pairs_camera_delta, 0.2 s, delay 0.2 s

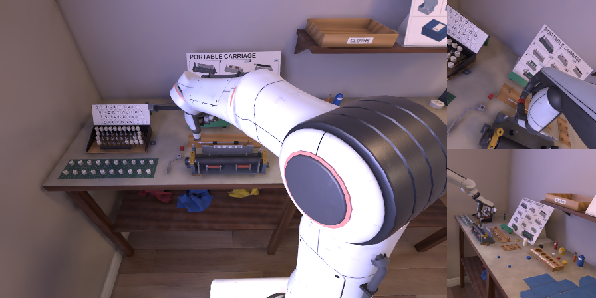R -92 -58 795, 1 68 73, 2 -73 68, 0, tips 24 51 154, 26 81 157, 10 64 89, -14 61 80, -31 59 72. Base. Camera 628, 0 -71 -71

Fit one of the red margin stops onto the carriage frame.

position x=-1 y=+0 z=+0 rotation rx=+0.0 ry=-0.1 rz=+0.0 grip=-1 thumb thumb_x=+1 thumb_y=+8 thumb_z=-3 index index_x=+2 index_y=-8 index_z=-5 middle middle_x=+0 middle_y=+0 middle_z=+0 ring ring_x=+0 ring_y=+0 ring_z=+0 little little_x=+1 little_y=+0 little_z=+0 | base forward=-11 left=-112 turn_left=-0.3
